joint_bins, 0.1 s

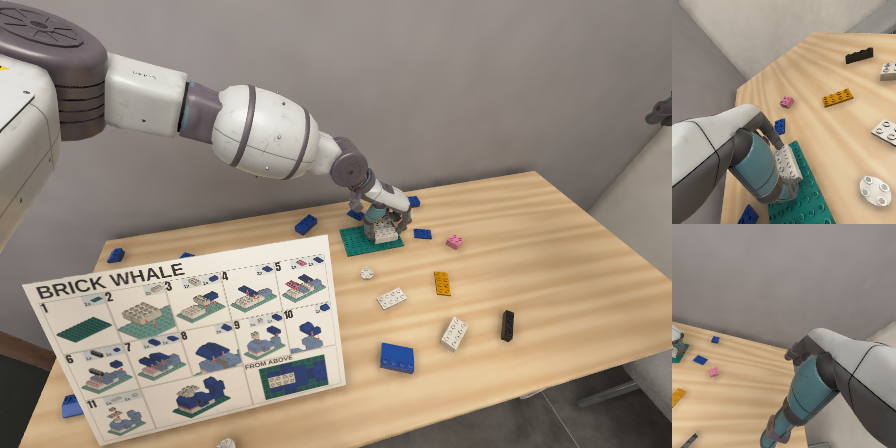R joints 90 69 -29 118 -109 95 -144, 655 -397 404, 0 0 -100, 100 0 0, 119, tips 21 -14 152, 30 130 154, 6 130 155. L joints 127 29 -123 95 99 -24 -7, 747 -20 40, 0 1 -100, -40 91 1, 36, tips 21 -20 153, 21 -97 154, 9 -55 79. Torso joints 403. Base. Head 11 46. Camera 226 15 594, 68 13 -72, 19 -98 0

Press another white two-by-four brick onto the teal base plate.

128 128 128 128 128 128 128 255 128 128 128 128 128 128 128 128 128 128 128 128 128 128 128 128 45 128 128 128 128 128 128 128 128 128 128 128 128 128 128 128
